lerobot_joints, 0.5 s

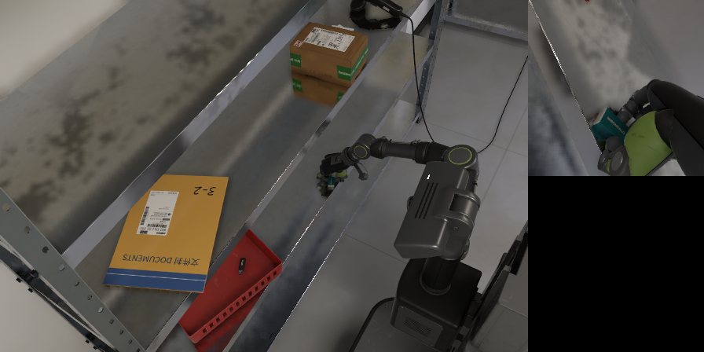R joints 140 81 25 92 -70 -39 -29, 512 -351 -2, 3 -6 -100, 90 43 0, 11, tips 18 31 97, 21 65 97, 7 50 70, -12 47 63, -26 44 57. Torso joints 356. Camera 9 572 1363, 41 -47 -78, -83 -55 -11
{"j1.pos": 140.3, "j2.pos": 81.1, "j3.pos": 25.0, "j4.pos": 91.7, "j5.pos": -69.7, "j6.pos": -39.3, "j7.pos": -28.9, "grip.pos": 13, "thumb_x.pos": 18.4, "thumb_y.pos": 30.6, "thumb_z.pos": 96.8, "index_x.pos": 21.0, "index_y.pos": 65.4, "index_z.pos": 97.2, "middle_x.pos": 6.6, "middle_y.pos": 49.8, "middle_z.pos": 69.8, "ring_x.pos": -11.7, "ring_y.pos": 46.5, "ring_z.pos": 62.7, "little_x.pos": -25.5, "little_y.pos": 43.9, "little_z.pos": 57.5, "t1.pos": 356.0}

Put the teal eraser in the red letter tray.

{"j1.pos": 143.8, "j2.pos": 82.2, "j3.pos": 25.5, "j4.pos": 92.3, "j5.pos": -71.6, "j6.pos": -43.0, "j7.pos": -27.4, "grip.pos": 0, "thumb_x.pos": 19.4, "thumb_y.pos": 34.2, "thumb_z.pos": 95.1, "index_x.pos": 21.8, "index_y.pos": 60.5, "index_z.pos": 95.2, "middle_x.pos": 6.6, "middle_y.pos": 49.8, "middle_z.pos": 64.1, "ring_x.pos": -11.7, "ring_y.pos": 46.5, "ring_z.pos": 59.4, "little_x.pos": -25.0, "little_y.pos": 44.0, "little_z.pos": 54.5, "t1.pos": 356.0}
